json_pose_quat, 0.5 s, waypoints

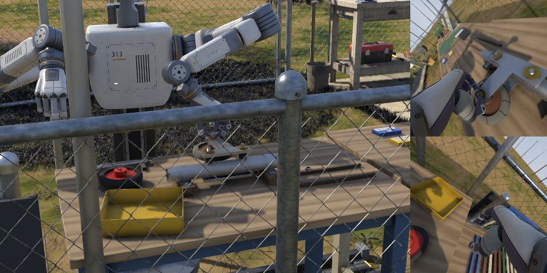R 604 -209 221, 0 0 -100, 100 -1 0, 48, tips 15 15 124, 24 78 125, 6 79 125, -10 40 66, -21 39 60. L 465 212 103, 0 0 -100, -14 -99 0, 6, tips 18 -32 106, 18 -61 108, 6 -45 63, -10 -43 56, -22 -42 51. Base. Camera 2090 -86 651, -94 16 -31, 17 98 -2
{"right": {"position": [0.604, -0.209, 0.221], "rotation": [0.000, -0.710, -0.704, 0.000], "gripper": 0.048, "thumb": [0.015, 0.015, 0.124], "index": [0.024, 0.078, 0.125], "middle": [0.006, 0.079, 0.125], "ring": [-0.010, 0.040, 0.066], "little": [-0.021, 0.039, 0.060]}, "left": {"position": [0.465, 0.212, 0.103], "rotation": [0.001, -0.998, 0.068, 0.001], "gripper": 0.006, "thumb": [0.018, -0.032, 0.106], "index": [0.018, -0.061, 0.108], "middle": [0.006, -0.045, 0.063], "ring": [-0.010, -0.043, 0.056], "little": [-0.022, -0.042, 0.051]}, "base": [0.000, 0.000, 0.000]}

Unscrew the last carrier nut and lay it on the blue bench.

{"right": {"rotation": [-0.002, -0.707, -0.708, 0.002], "gripper": 0.049, "little": [-0.021, 0.040, 0.059]}, "left": {"position": [0.467, 0.214, 0.101], "rotation": [-0.003, -0.785, 0.620, 0.002], "gripper": 0.011, "thumb": [0.018, -0.029, 0.107], "index": [0.018, -0.064, 0.108], "middle": [0.006, -0.044, 0.068], "ring": [-0.010, -0.040, 0.059], "little": [-0.022, -0.041, 0.052]}}
